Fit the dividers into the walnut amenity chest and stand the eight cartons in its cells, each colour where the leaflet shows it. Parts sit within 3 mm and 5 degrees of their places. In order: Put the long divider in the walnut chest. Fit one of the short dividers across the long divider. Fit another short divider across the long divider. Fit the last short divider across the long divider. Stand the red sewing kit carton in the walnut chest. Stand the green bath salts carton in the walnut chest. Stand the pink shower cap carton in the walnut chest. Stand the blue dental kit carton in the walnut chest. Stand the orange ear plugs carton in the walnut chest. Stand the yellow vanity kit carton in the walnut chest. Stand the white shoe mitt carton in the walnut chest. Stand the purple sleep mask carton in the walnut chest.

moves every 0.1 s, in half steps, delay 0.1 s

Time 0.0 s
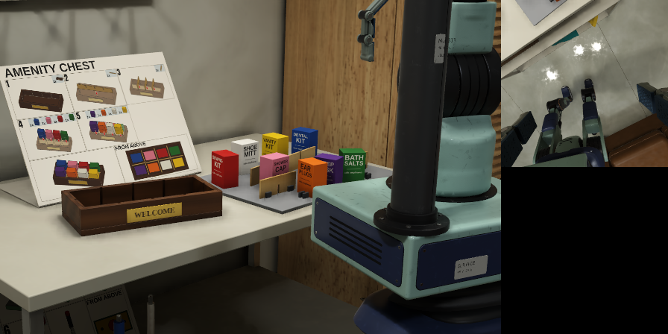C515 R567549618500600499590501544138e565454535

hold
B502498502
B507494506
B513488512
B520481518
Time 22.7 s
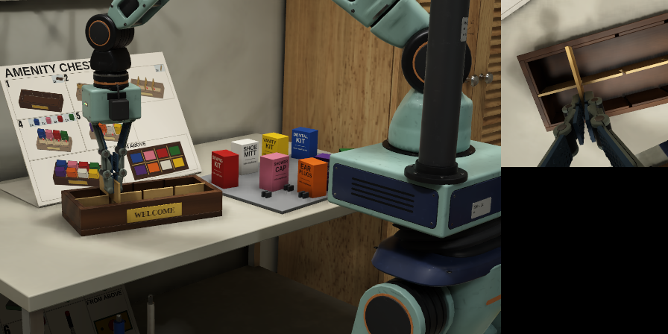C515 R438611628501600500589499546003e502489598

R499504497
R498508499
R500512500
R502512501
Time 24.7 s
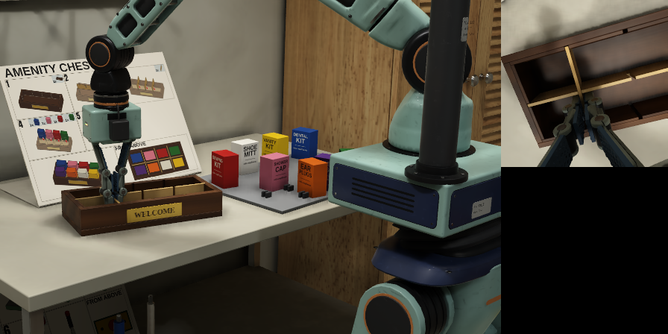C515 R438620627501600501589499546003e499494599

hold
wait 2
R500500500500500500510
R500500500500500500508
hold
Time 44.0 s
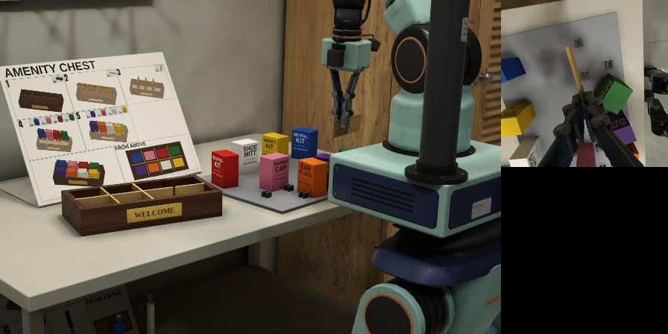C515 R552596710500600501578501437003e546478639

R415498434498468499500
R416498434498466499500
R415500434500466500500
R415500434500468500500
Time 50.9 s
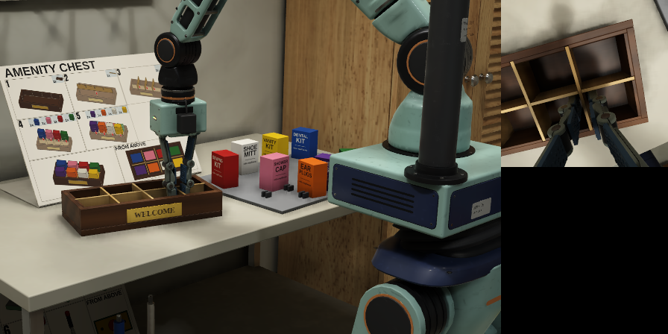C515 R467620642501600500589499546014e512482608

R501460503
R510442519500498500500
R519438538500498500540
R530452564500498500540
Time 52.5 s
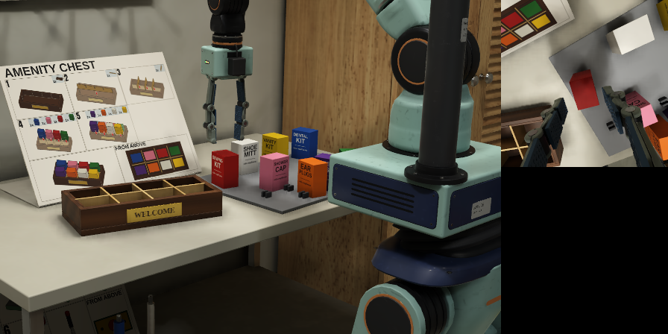C515 R489600689500600499585500552056e529480629

hold
R500516500502498501500
R500534500
R499542497
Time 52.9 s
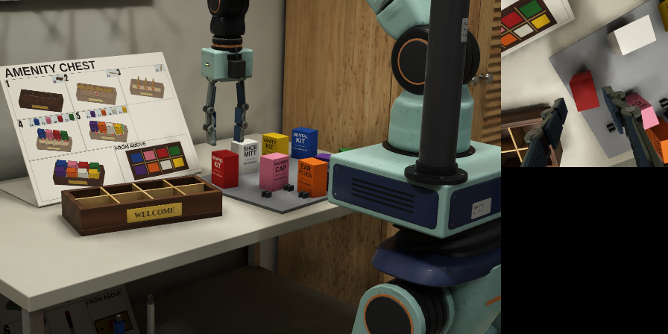C515 R489602689500600500585500553056e528480629

R499538497
R501534498
R502528501
R500518500
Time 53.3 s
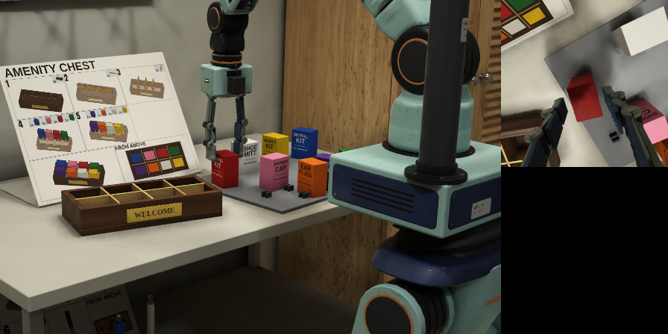C515 R489610688500600500585500553056e526484631

hold
hold
R500498500500500500477
hold
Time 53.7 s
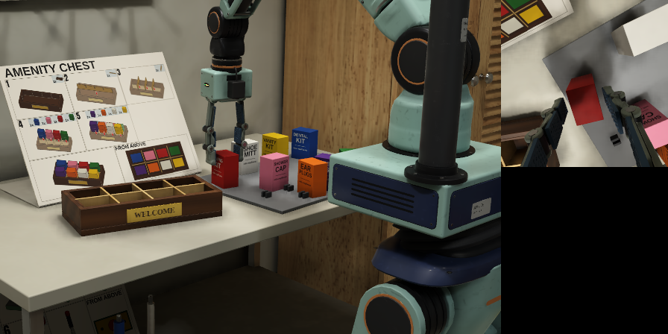C515 R489612688500600500585500553056e526485632

hold
hold
hold
hold
R500500500500500500495
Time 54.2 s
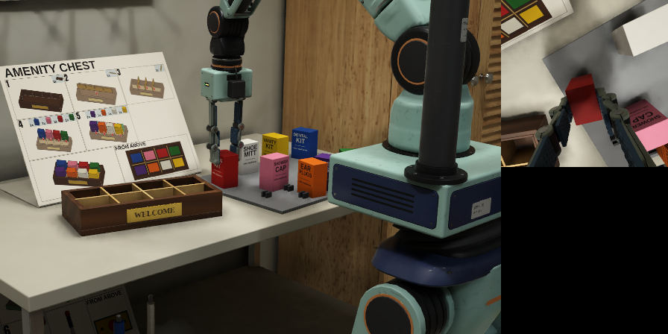C515 R489611689500600500585500553037e526485632

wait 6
R500476500
R500448500501498498500
R496424494501494498500
R488418487500486500500
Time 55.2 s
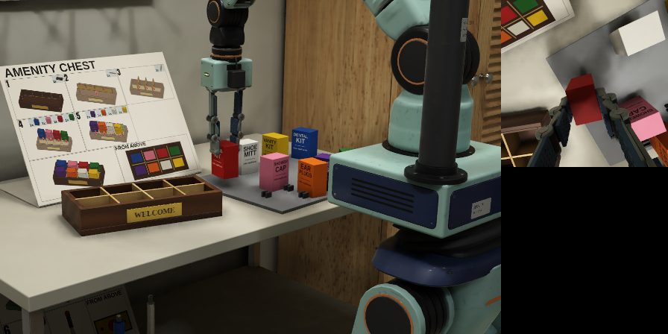C515 R489604688500600501584499554037e527482630

R477436476500476500500
R471466469498468499500
R468488466498464499500
R468494466500462500500
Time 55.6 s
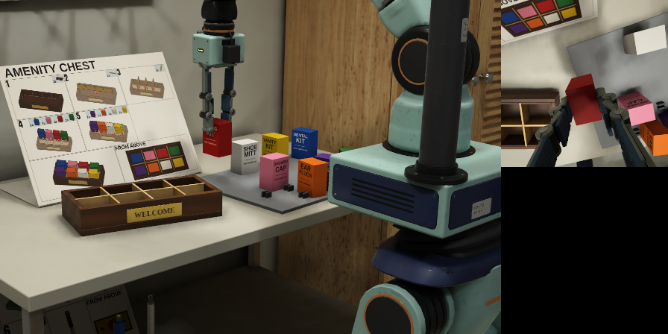C515 R484593683500600500572500569037e530476625

R471496465500462500500
R470498467500464500500
R470500467497464501500
R470498467497462501500
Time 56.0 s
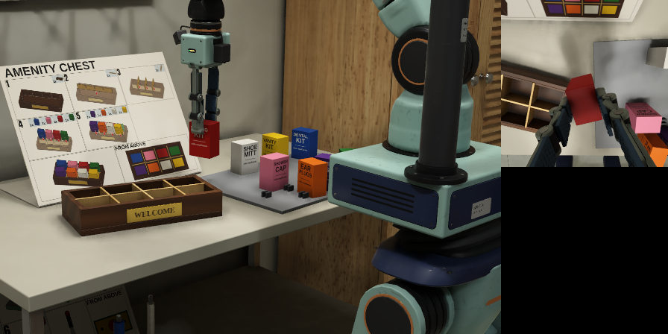C515 R477592676500600500550500587037e530475622

R471496469500464500500
R470498468500464500500
R470498467500462500500
R470498467499462502500
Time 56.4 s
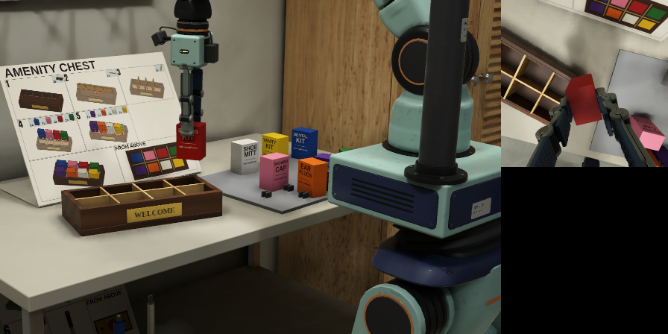C515 R471591669500600499524501597037e529475621

R472498467499464502500
R472498467500464500500
R470498467500464500500
R468498466500464500500
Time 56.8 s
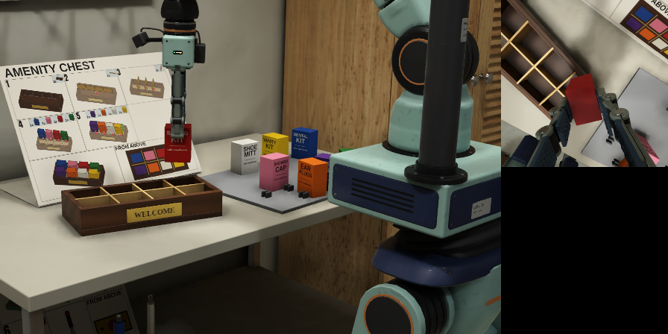C515 R465591661499600499496501600037e528475620

R468498466500464500500
R468498466500462500500
R470504467499464502500
R473512470499468502500
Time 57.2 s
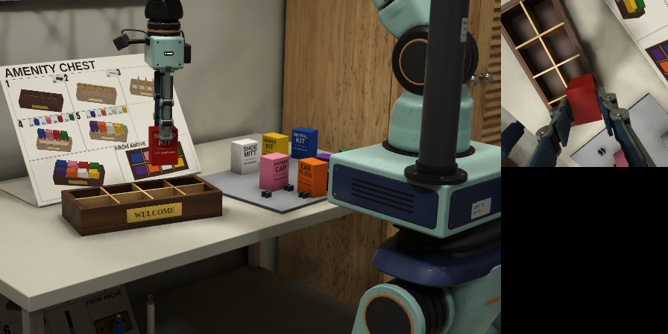C515 R458591654500600499468501595037e526476619

R480524479500476500500
R488532487500488500500
R495524496
R500508500
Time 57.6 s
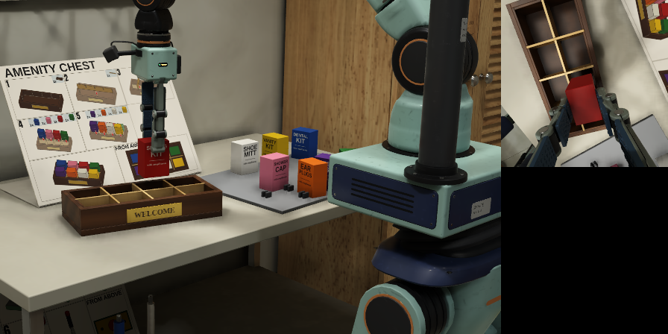C515 R454596650500600499455501589037e523479620

hold
hold
R501520498
R499540497499500497500
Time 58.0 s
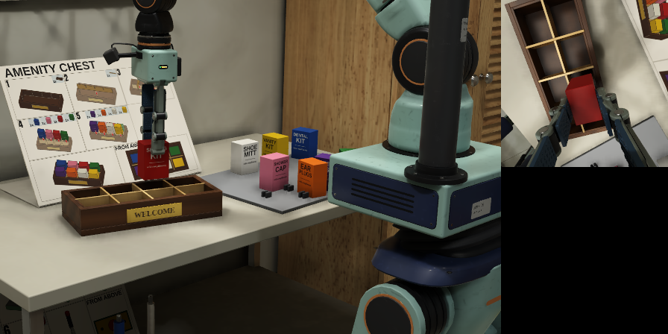C515 R454597650499600499455501589037e523479620

R499554497
R498552499
R500542500
R501528498
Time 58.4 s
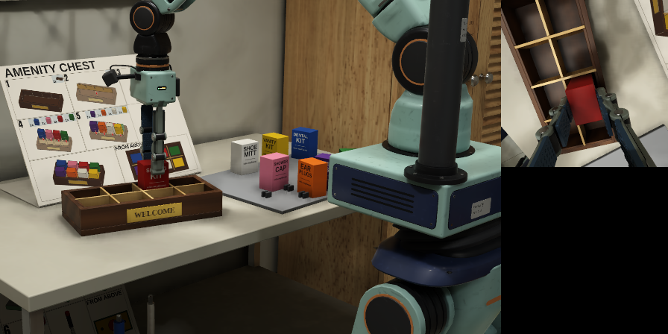C515 R454608650501600498455502589037e518484623

R501514498
hold
hold
hold
R499500502500498500510
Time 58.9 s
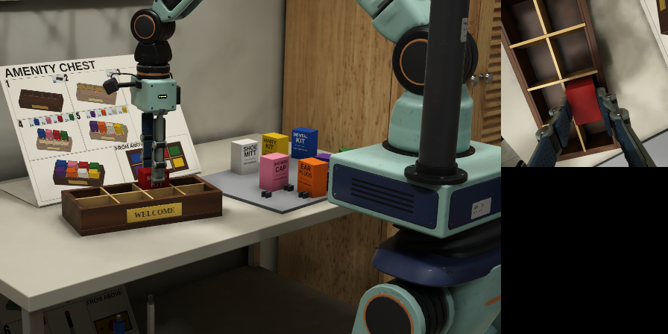C515 R455610649500600498455502589037e517485623

hold
R500500500500500500500
hold
hold
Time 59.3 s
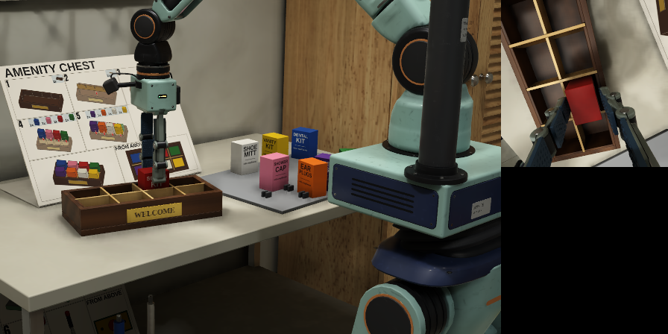C515 R455610650500600498454502589047e517485623

hold
R500476500
R506452502
R525440512500502500500
R551446524500506500509
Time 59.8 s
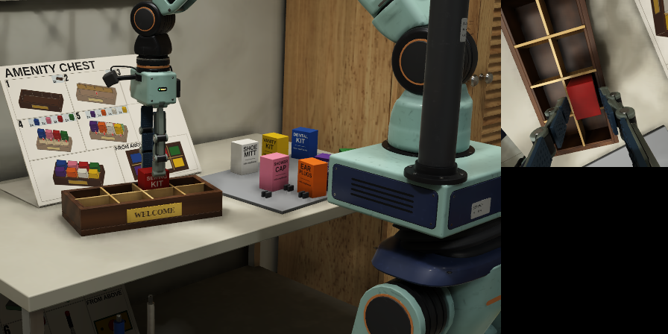C515 R455605650500600498454502589047e519483622

R576468537500508500500
R591490543500510500500
R596502545500510500500
R596502545501508498500e542478502
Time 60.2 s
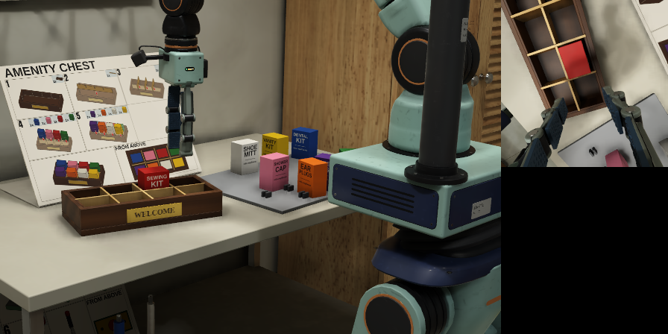C515 R470598657500600499459501591056e530475622

R598500546501510498500
R598500546501510498500
R598502546501510498500
R596502545501510498500
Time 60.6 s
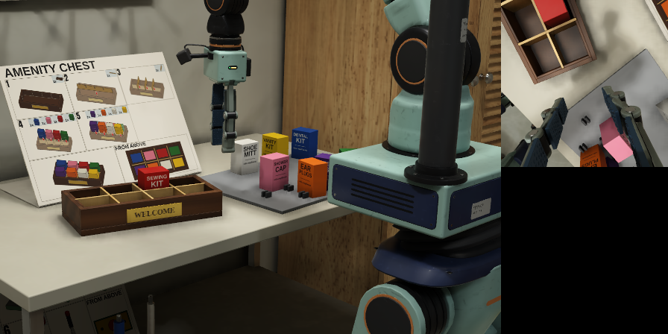C515 R491598667500600499466501594056e540470623

R598502546500510500500
R598502546500510500500
R598502546501508498500
R596500545501508498500
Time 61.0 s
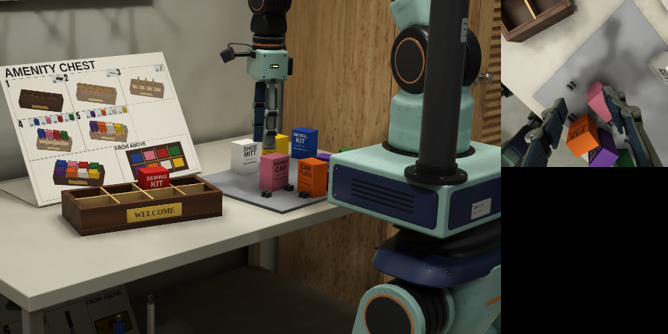C515 R512599676499600499473500596056e550468625

R597500547501510498500
R597500547501510498500
R598502546501510498500
R596502545501510498500
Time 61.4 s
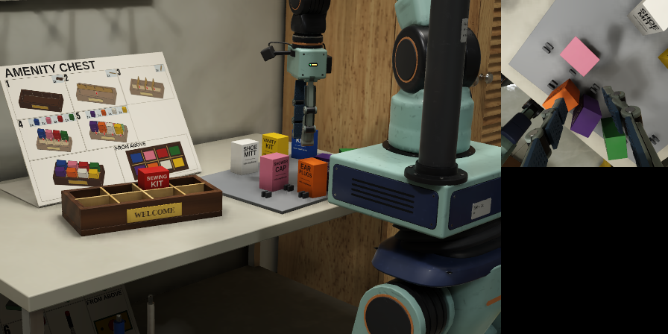C515 R533599686500600499480500598056e558468629

R594502544501510498500
R588502539500508500500
R570500530500506500500
R548500521503506499500
